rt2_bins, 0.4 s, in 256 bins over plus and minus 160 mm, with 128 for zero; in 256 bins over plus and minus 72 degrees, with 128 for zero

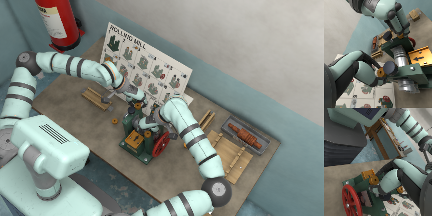R 432 -58 189, 0 0 -100, -51 86 0, 17, tips 13 18 104, 13 60 105, 6 37 63. L 504 46 188, 0 0 -100, -51 86 -1, 17, tips 12 -19 104, 13 -60 105, 5 -36 62. Base. Camera 16 -444 1335, 40 31 -86, 60 -80 -1

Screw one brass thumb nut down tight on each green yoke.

0 128 128 128 128 128 129 211 128 131 128 128 126 128 128 128 128 128 128 128 128 128 129 211 129 126 128 128 130 128 128 128 128 128 128 128
